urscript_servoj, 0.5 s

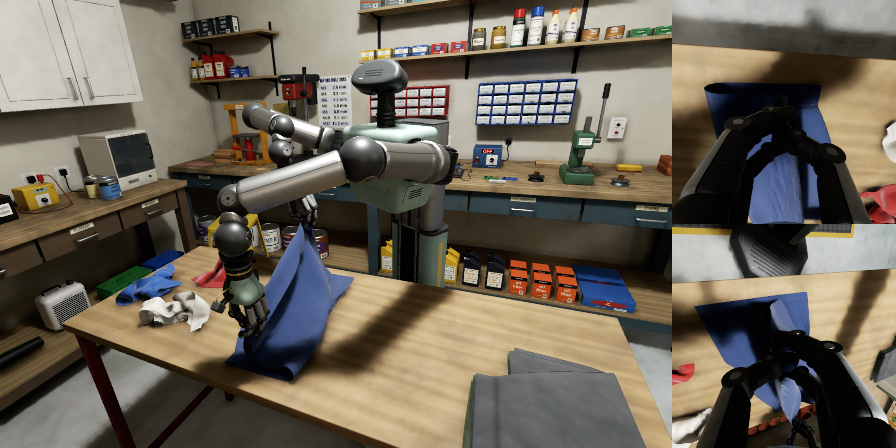R joints 116 32 -97 125 -65 29 69, 369 -25 1053, -16 26 -95, -51 80 30, 0, tips 0 1 140, 23 -5 141, 0 17 148, -23 0 144. L joints 106 19 -126 60 -70 29 -107, 676 228 939, 0 -1 -100, 53 -85 1, 0, tips 0 -1 140, 23 5 140, 0 -16 148, -23 2 142. Torso joints 717. Base. Camera 850 921 1463, -49 -79 -37, -84 55 -5
servoj([2.0293, 0.5517, -1.6912, 2.1894, -1.1310, 0.5111, 1.2062]) # right
rq_move(255) # right
set_thumb([0.000, 0.001, 0.140]) # right
set_index([0.023, -0.005, 0.141]) # right
set_middle([0.000, 0.017, 0.148]) # right
set_ring([-0.023, 0.000, 0.144]) # right
servoj([1.8553, 0.3254, -2.1931, 1.0414, -1.2292, 0.4978, -1.8665]) # left
rq_move(255) # left
set_thumb([0.000, -0.001, 0.140]) # left
set_index([0.023, 0.005, 0.140]) # left
set_middle([0.000, -0.016, 0.148]) # left
set_ring([-0.023, 0.002, 0.142]) # left
set_torso([0.717])
set_base([0.000, 0.000, 0.0000])

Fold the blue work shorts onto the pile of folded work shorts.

servoj([1.9702, 0.5907, -1.7259, 2.1939, -1.1075, 0.4579, 1.1520]) # right
set_thumb([0.000, 0.015, 0.130]) # right
set_middle([0.000, -0.005, 0.140]) # right
set_ring([-0.023, -0.006, 0.140]) # right
servoj([1.8311, 0.3020, -2.1991, 1.0063, -1.2158, 0.5013, -1.8683]) # left
set_thumb([0.000, -0.016, 0.130]) # left
set_index([0.023, 0.004, 0.141]) # left
set_middle([0.000, 0.005, 0.140]) # left
set_ring([-0.023, 0.006, 0.140]) # left
set_base([0.000, 0.000, -0.0002])
